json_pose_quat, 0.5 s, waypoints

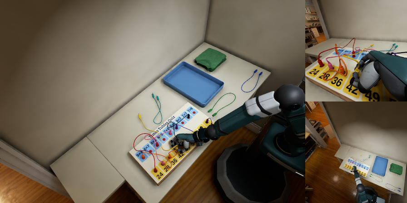R 449 -441 68, 68 -4 -73, -9 -100 -3, 0, tips 18 36 106, 19 57 109, 7 45 62. Base. Camera 816 -186 1098, -42 -44 -79, -65 76 -8
{"arm": {"position": [0.449, -0.441, 0.068], "rotation": [0.004, 0.929, -0.046, 0.367], "gripper": 0.000, "thumb": [0.018, 0.036, 0.106], "index": [0.019, 0.057, 0.109], "middle": [0.007, 0.045, 0.062]}, "base": [0.000, 0.000, 0.000]}

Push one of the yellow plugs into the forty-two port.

{"arm": {"position": [0.450, -0.440, 0.064], "rotation": [0.008, 0.940, -0.019, 0.340], "thumb": [0.020, 0.054, 0.096], "index": [0.022, 0.040, 0.097], "middle": [0.006, 0.045, 0.063]}}
